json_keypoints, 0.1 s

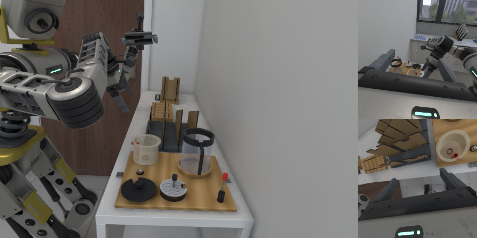R 359 -26 186, 40 31 -86, 6 -95 -31, 110. L 384 112 379, 16 -98 -7, -98 -15 -16, 110. Base. Camera 475 -791 411, 9 93 -35, 99 -6 10
{"right": {"points": [311.1, -63.1, 289.4, 355.8, 35.3, 206.0, 363.0, -88.0, 165.7]}, "left": {"points": [364.3, 230.3, 387.4, 320.7, 102.3, 368.8, 447.5, 122.1, 389.3]}, "base": [0.0, 0.0, 0.000]}

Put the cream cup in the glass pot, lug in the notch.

{"right": {"points": [309.8, -53.8, 268.7, 367.4, 31.4, 179.1, 364.2, -95.4, 150.7]}, "left": {"points": [364.3, 230.5, 387.1, 320.7, 102.5, 368.5, 447.5, 122.3, 389.1]}, "base": [-0.2, 0.0, 0.000]}
